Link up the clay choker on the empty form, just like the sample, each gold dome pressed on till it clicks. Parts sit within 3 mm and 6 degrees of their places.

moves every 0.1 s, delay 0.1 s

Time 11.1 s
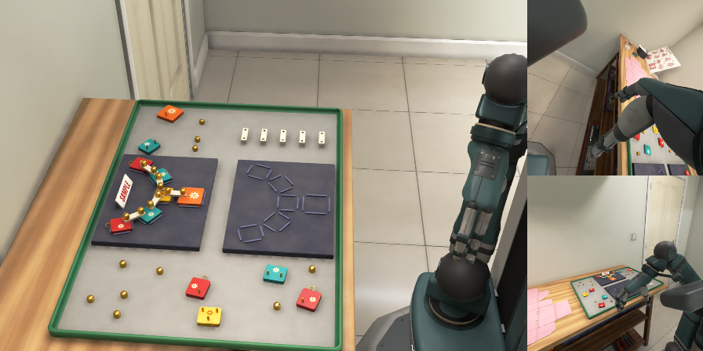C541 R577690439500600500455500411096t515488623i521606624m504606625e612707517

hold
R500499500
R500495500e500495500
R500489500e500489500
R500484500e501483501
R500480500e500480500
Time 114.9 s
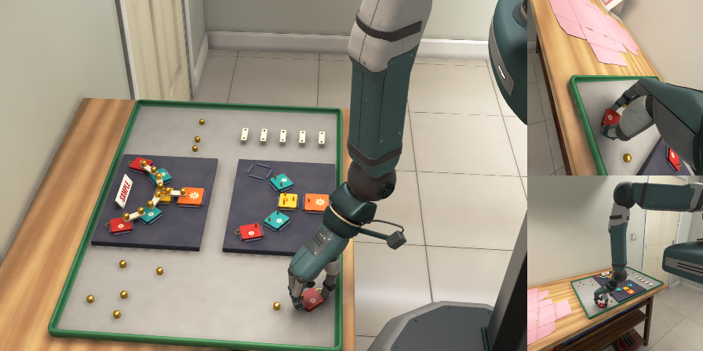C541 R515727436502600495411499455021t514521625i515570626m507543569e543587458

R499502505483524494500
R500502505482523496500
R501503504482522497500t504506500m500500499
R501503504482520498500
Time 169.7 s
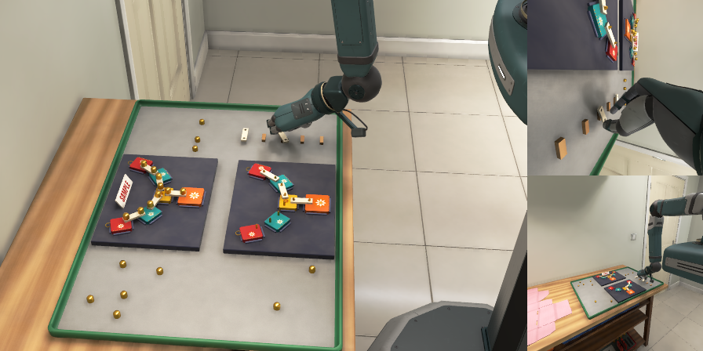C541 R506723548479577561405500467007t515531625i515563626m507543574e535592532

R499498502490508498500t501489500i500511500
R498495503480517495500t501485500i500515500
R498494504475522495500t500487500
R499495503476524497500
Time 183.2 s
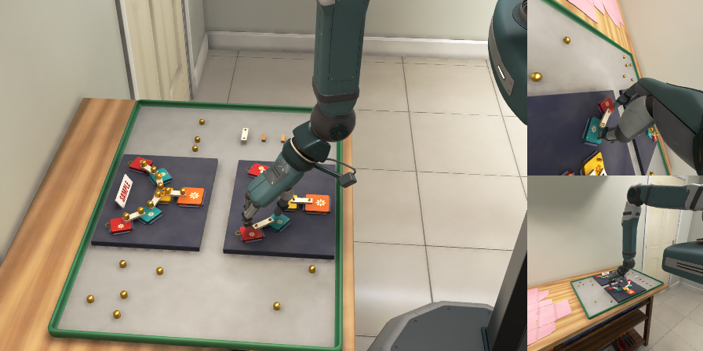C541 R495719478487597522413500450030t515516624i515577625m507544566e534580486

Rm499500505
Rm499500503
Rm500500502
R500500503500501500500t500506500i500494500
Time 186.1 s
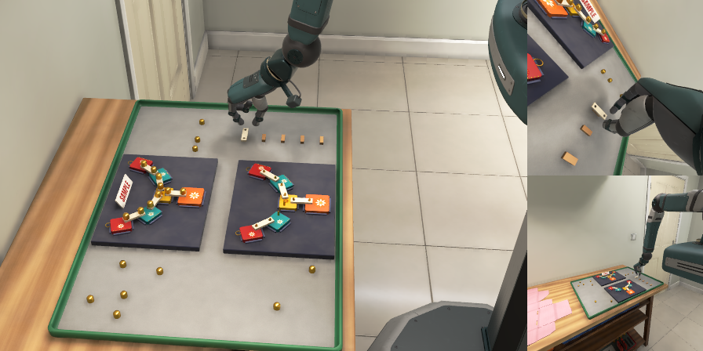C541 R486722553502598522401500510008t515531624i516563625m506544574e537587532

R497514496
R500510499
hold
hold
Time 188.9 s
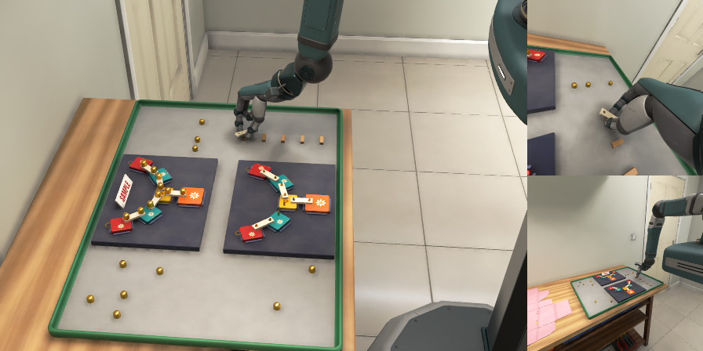C541 R485727552472593477436500577002t514535624i516559625m506544572e537593536

Rt500498500i500502500
hold
hold
hold
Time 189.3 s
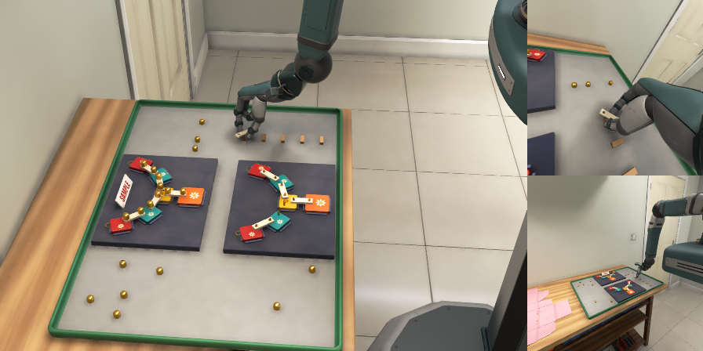C541 R485727552473593477436500577004t514533624i516560625m506544572e537593536

R499500500502497498500t500499500
R498501500505492495500
R498500500506491494500
R499500500503494496500
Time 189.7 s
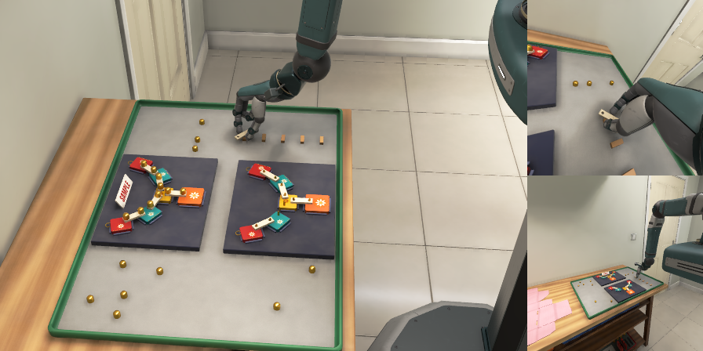C541 R485727552477595479432500573005t514532624i516561625m506544572e537592536

hold
hold
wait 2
Rt501505500i500496500m500500502
hold
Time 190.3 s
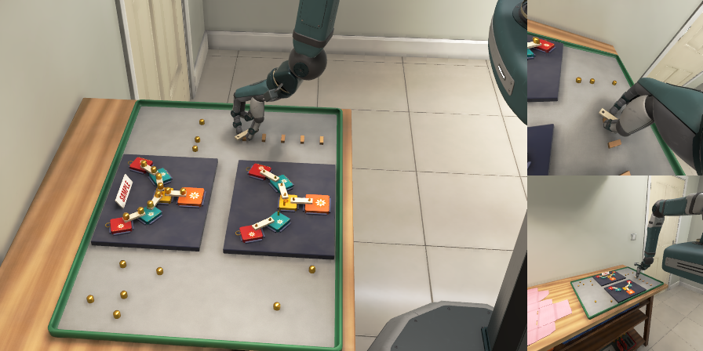C541 R485727552481596480428500570005t514532624i516560625m506544572e537592536

Rt501500500
Rt501502499i500499500
Rt501506498i500497499
Rt502508498i501496499m500500497
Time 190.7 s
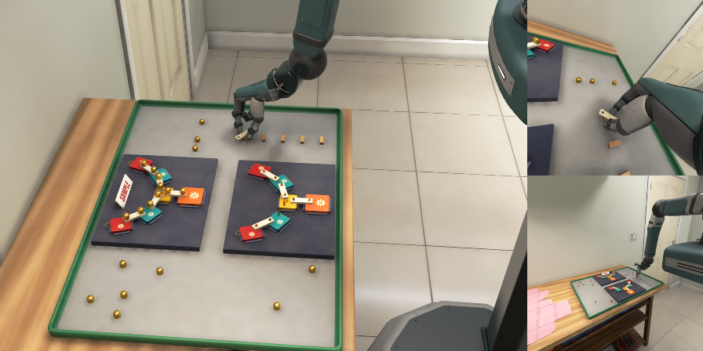C541 R485727552481596480428500570003t514533624i516558625m506544574e537592536

R500495500
R500486499t501506499m500500497
R502479491500498500500t500504499i500497499m500500497
R507476477500496500500m500500497
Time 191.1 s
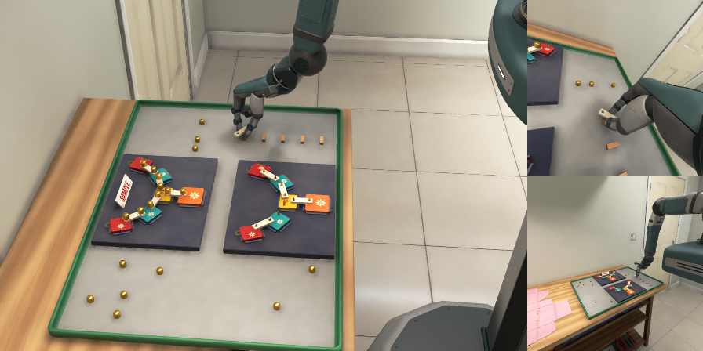C541 R485723551481596480428500570001t515535624i516558626m506544571e537589535

R511480463500494500500
R514487453500492500500
R515494448499491500500
R514497446499490500500
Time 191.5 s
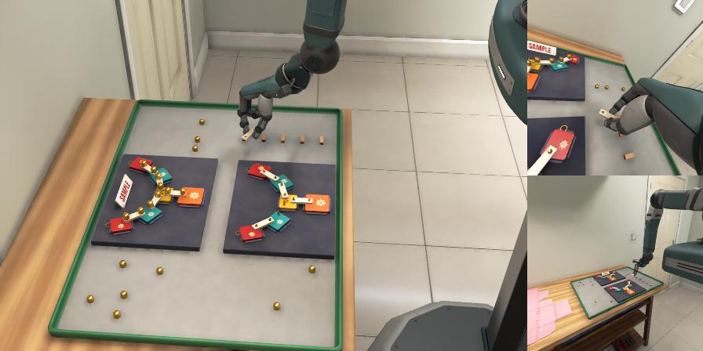C541 R490716536483596479422499562002t514535624i516558625m506544568e537580529

R515499446499490500500
R515500445499489500500t501504499i501495498
R515500445499489500500i501496498m500500499
R514500446499488500500
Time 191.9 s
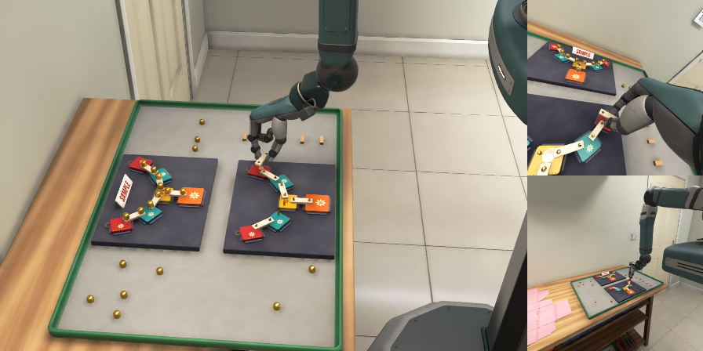C541 R496716515486596476414500551001t514535624i516558625m506544568e535578517

R514501447500488500500t501505499i501496499
R513502450499488501500t500504499i500496499m500500499
R511506459499491500500
R507512473499494500500i500496499
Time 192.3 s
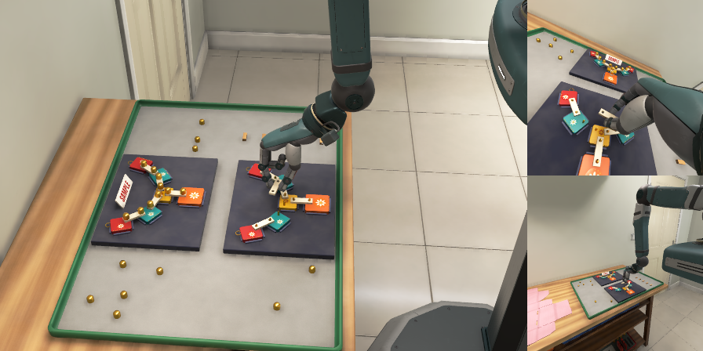C541 R502716495489596474407499536002t514535624i516558625m507544567e533579503

R504512486t501503499m500500501
R501507494500499500500
R500502498
R500500500500500500500
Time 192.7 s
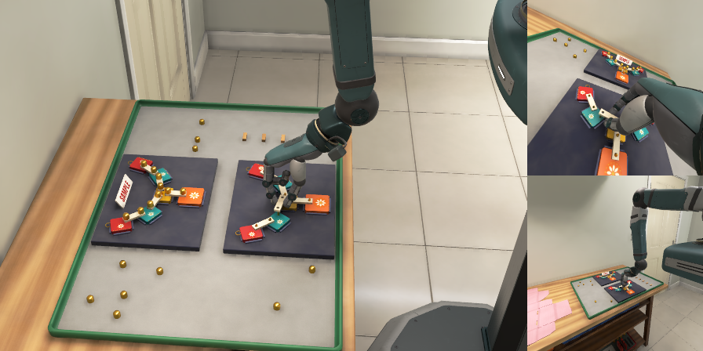C541 R503720489491596473405500532002t515534624i516558625m507544568e532583498

R501500500
hold
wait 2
R501501501496505501500
R503502502493509502500
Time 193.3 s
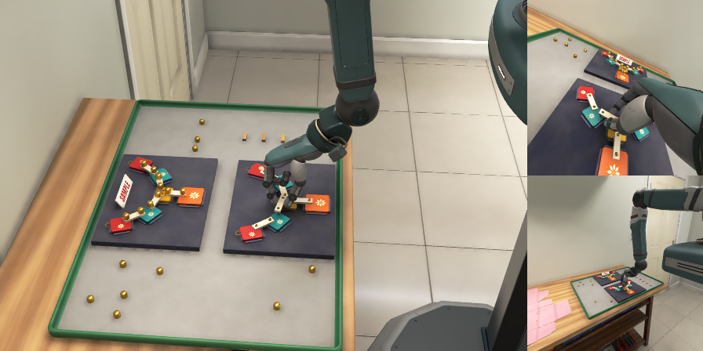C541 R503720489491596473405500532002t515534624i516558625m507544568e532583498

R503503502494507502500
R501504501
R500505500
R500505500
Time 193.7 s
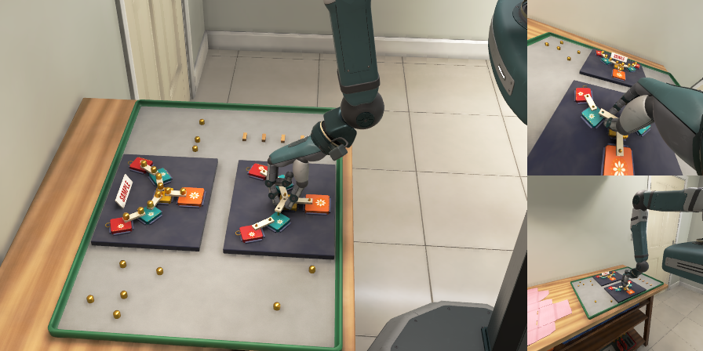C541 R504721489486593467408500540002t515534624i516558625m507544568e531585498

hold
hold
hold
Rt500502500i500498500
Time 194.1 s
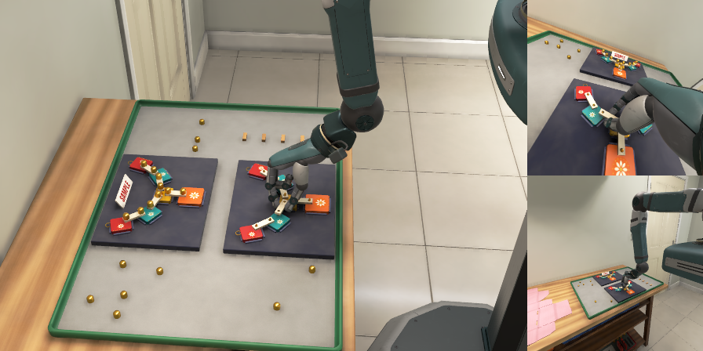C541 R504722489486593467408500540002t515534624i516558625m507544568e531587498

Rt499500500i500499500
Rt500498500i500502500
Rt500498500
hold
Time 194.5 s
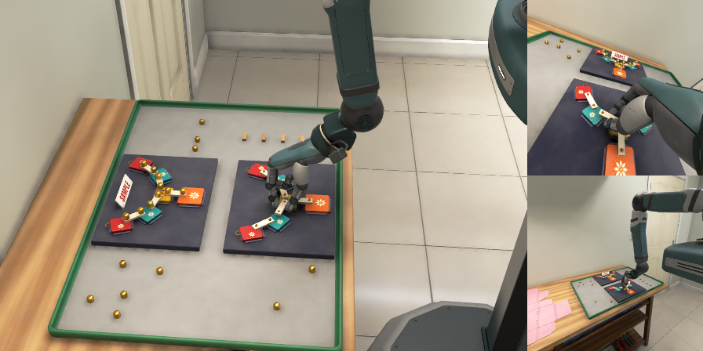C541 R504722489486593467408500540004t514533624i516559625m507544568e531587498

hold
R500498500i500502500m500500502
R500493500t501499500m500499504
R502489499
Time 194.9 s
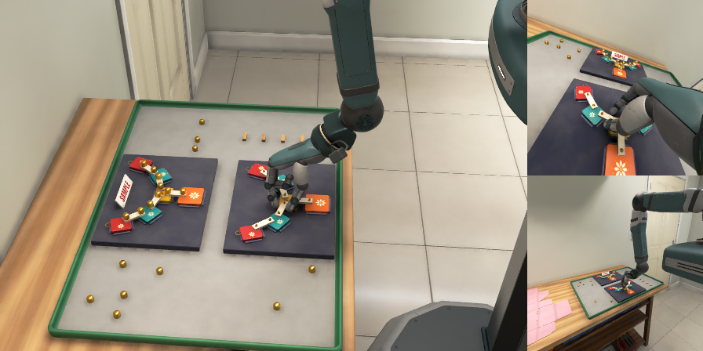C541 R504722489486593467408500540005t514532624i516560625m507544568e531586498

R505487498m500499503
R505490498500499500500i499501500m500500502
Rm500500502
hold
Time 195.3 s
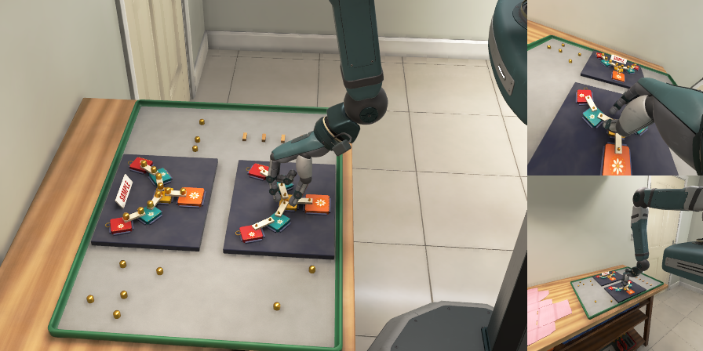C541 R505718489486593467408500539006t515531624i516562625m507543573e532582498

hold
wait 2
Rt500495501i500506501
Rt500482503i499520503
Rt500468501i499534500
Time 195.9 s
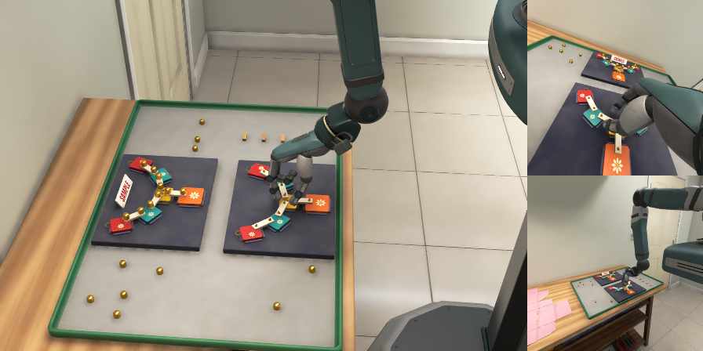C541 R505717489486593467408500539008t515531625i515563625m507543574e532582498

Rt500463498i500536497
Rt500472496
Ri501512497
hold
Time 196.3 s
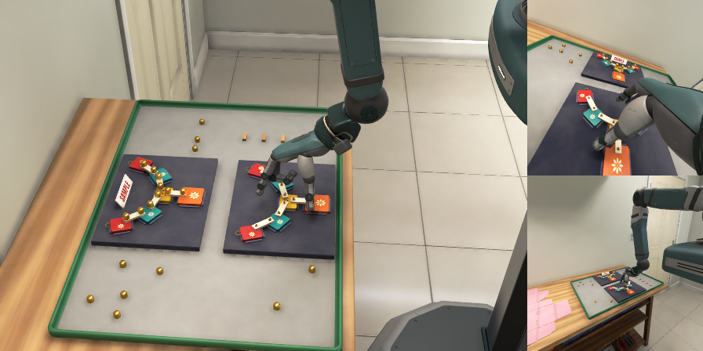C541 R505717489486593467408500539064t515494625i515602625m507543574e532582498

hold
R499500481500495500500t500505501i500495501
R497500462500490500500t500511501i500487501
R495499446501486500500t500514501i500487501
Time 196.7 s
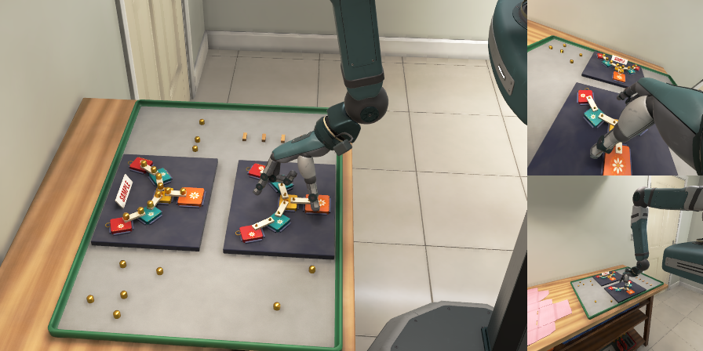C541 R505717487487593467407500537069t515489623i515603625m507543574e532582496

R494499440501484500500t500512498i500492499
R494500437501484500500t500511492i500492489
R494502437500485500500t500512484i500489483
R495506437500486500500t501510485i501490484
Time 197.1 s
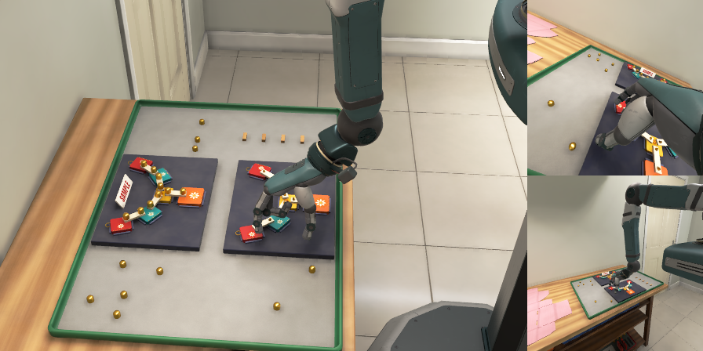C541 R503718464494594466401500517045t515506622i515588624m507543574e535581480

R496511440500487500500t501511489i501491491
R497520453501490500500t501512495i501490497
R498524470500493500500i501490499
R500518485500497500500t501507499i501497499
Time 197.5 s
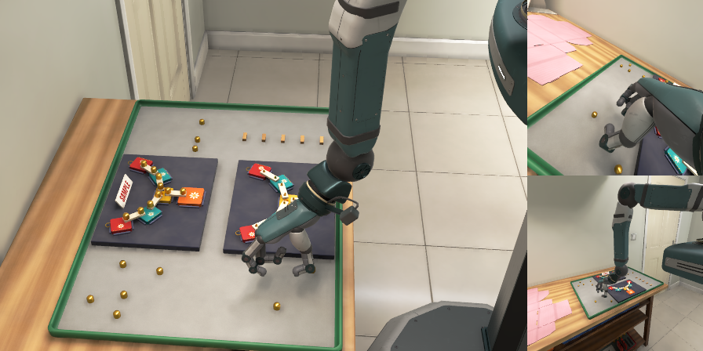C541 R501722441501594467400500499024t516520607i516574608m507543574e538586466

R500507495t501510496i502490495m500500498
Rt501504500i501495500m499500500
Rt500499501
Rt500498502
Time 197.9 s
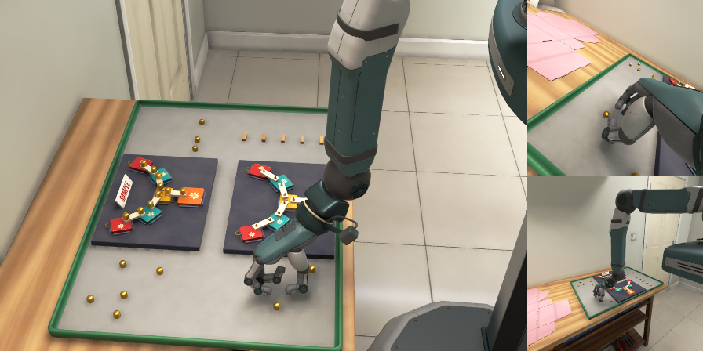C541 R501727437502594467400500496008t517530604i518564605m506543573e538591464

Rt500501501m500500501
Rt501509496i502490495m500500499
Rt500501500i499500500m500500501
Ri499502501
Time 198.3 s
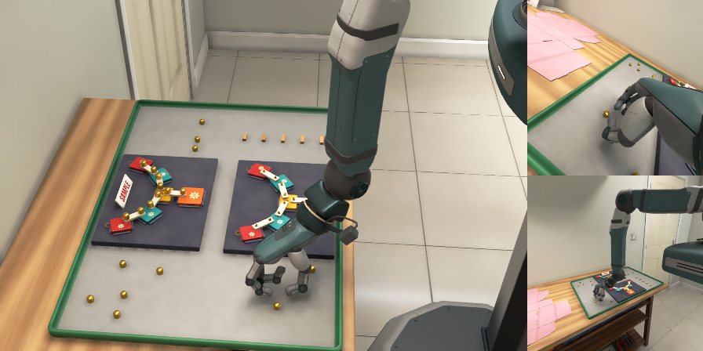C541 R501727437501594467400500496007t518531606i518562607m506543574e538591464

hold
R500501499
R498505494500499500500
R496509489500498500500
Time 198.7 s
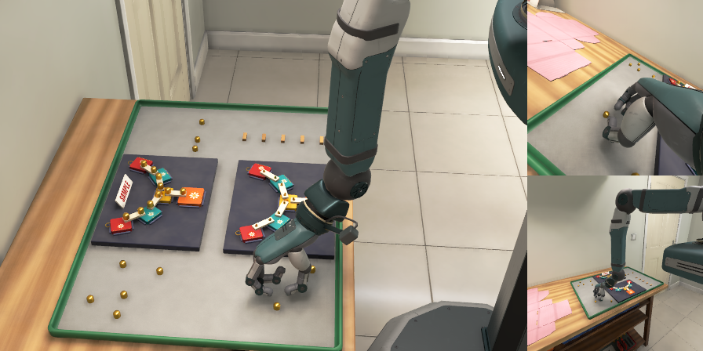C541 R501727437501594466400500496009t517530606i518564608m506543575e538591464

R497512491
R498512496
R500508500
R500503501
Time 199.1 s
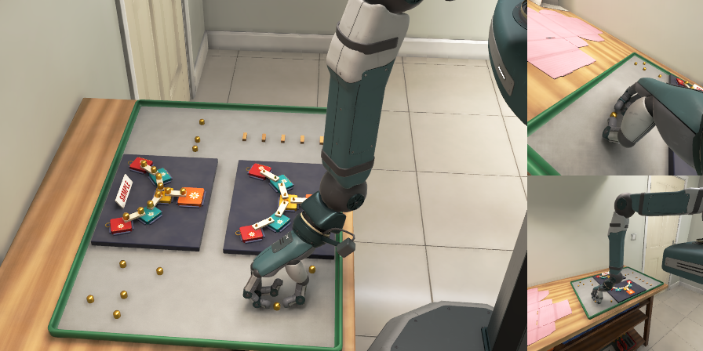C541 R500731434502594467400500494009t517530606i518564608m506543575e538596462

hold
hold
Rt500505500i501495500
hold
hold
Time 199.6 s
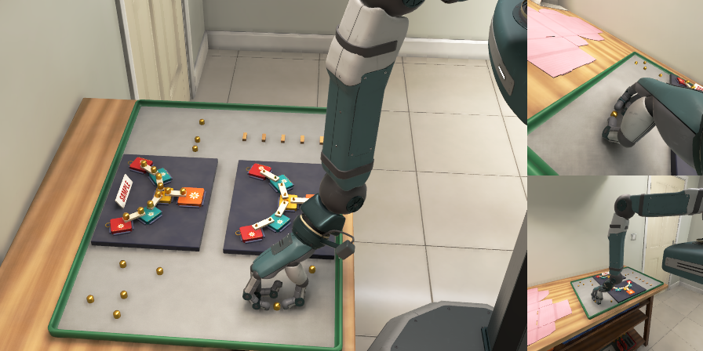C541 R500732434502594467400500494008t518530606i518563608m506543575e538596462

Ri500495500
Ri500495500
Rt500497500i500499500
Rt500499499i500499499m500500498
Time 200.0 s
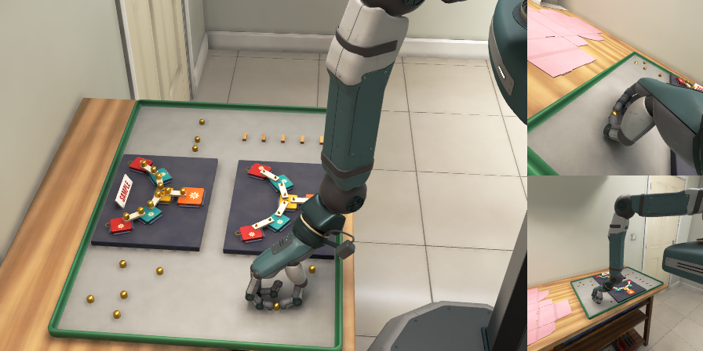C541 R500732434502594467400500494002t518534607i518558608m506543575e538596462

Rm500500497
R500495501t500503499i500497499
R500485502m500500497
R502476511500502500500m500500497
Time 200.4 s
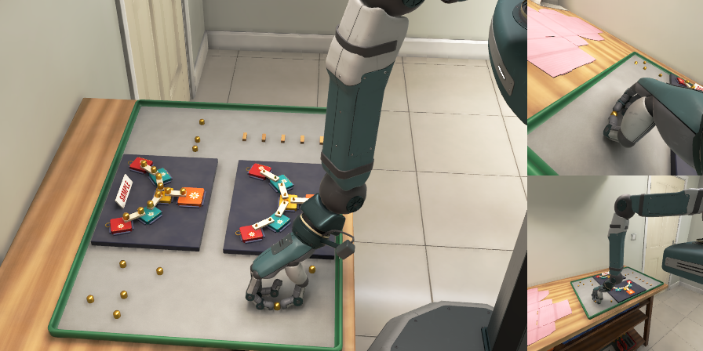C541 R500731434502594467400500494002t518533606i518557608m506543572e539594462

R504473527500505500500
R507478542500508500500m500501498
R508485552500510500500
R509493556500511500500
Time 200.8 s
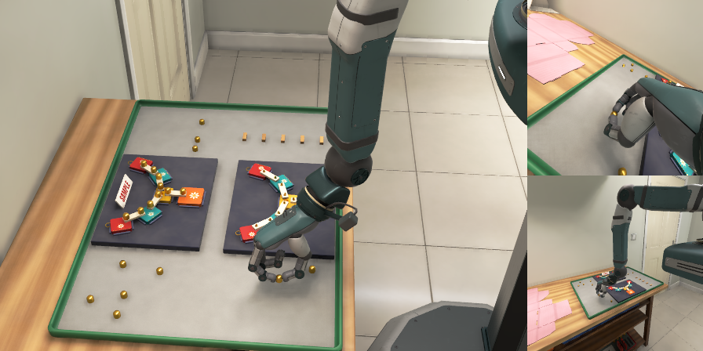C541 R502722444500594467400500501002t518534606i518557608m506543569e538586468

R509497558500512500500
R509500558500513500500
R509500559500514500500
R509501559500514500500
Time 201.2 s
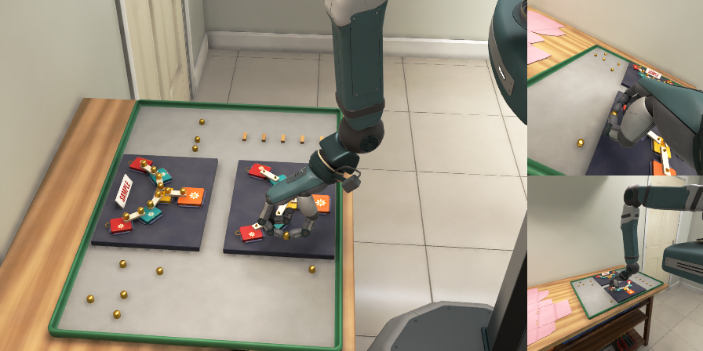C541 R505720466494594467402500518002t518534606i518557608m506544568e534583481

R509501558500514500500
R508504550500513499500
R505510536500509500500
R503511521501505500500
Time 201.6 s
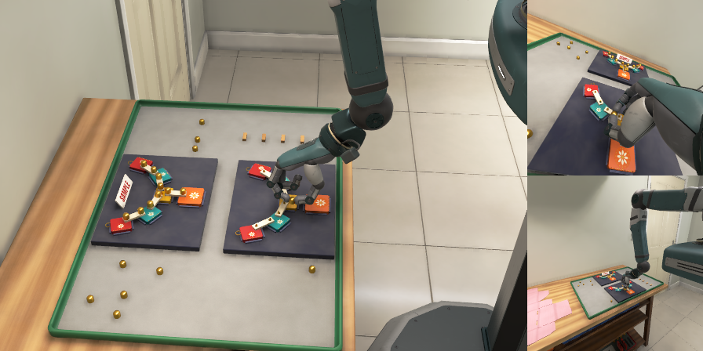C541 R508720488488594468407500537002t518534606i518557608m506544568e531585497

R501507510
hold
hold
hold
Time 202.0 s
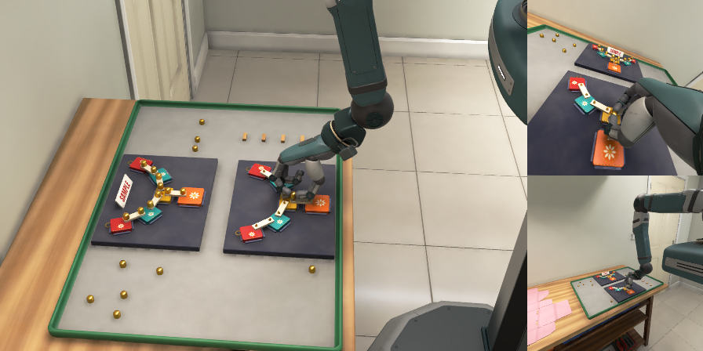C541 R509723494486594470409500541002t518534606i518557608m506544568e530588501

hold
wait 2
R500503500
R499505500499501500500
R499505500
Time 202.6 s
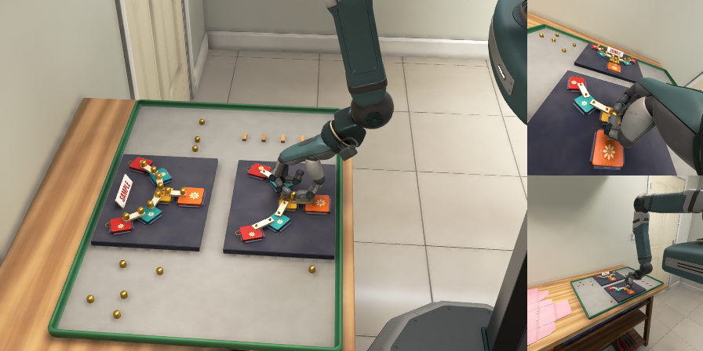C541 R509724494486594470409500541002t518534606i518557608m506544568e530588501

R500503500
hold
hold
hold
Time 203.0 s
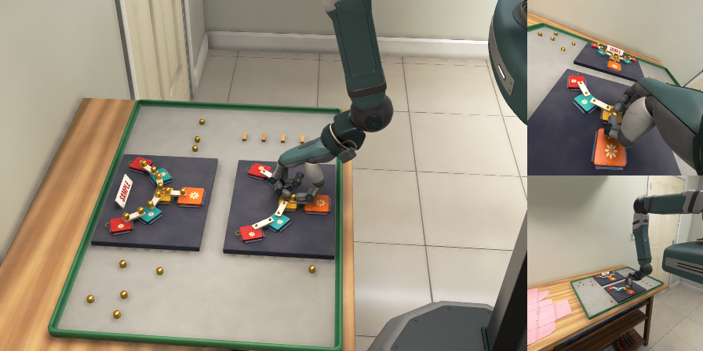C541 R509725494486594469409500542002t518534606i518557608m506544568e530590501

Rt500501500i500499500
Rt500499500i500501500
Rt500496500i500503500
Rt500494502i499505500
Rt500495501
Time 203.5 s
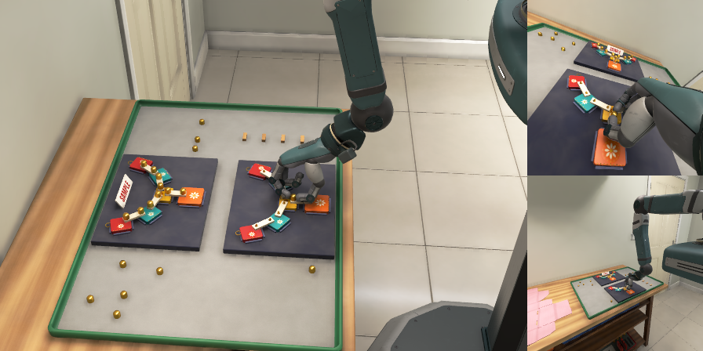C541 R509725494486594469409500542005t518532606i518559608m506544568e530590501

Rt500499500
Ri500502500
R499499500t500502499
R496492498500499500500
R491486495500498500500i500502500m500500501
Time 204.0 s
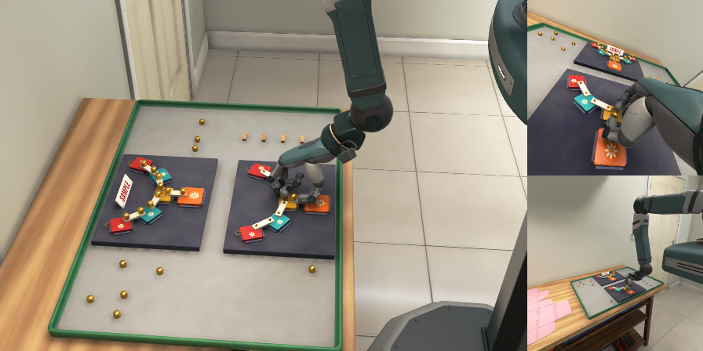C541 R509725494486594469409500542009t518529607i518563608m506544568e530590501

R477487485500496500500i500501500m500500503
R462494476500494500500m500499504
R451498469500493500500m500500504
R448499467500493500500m500500503
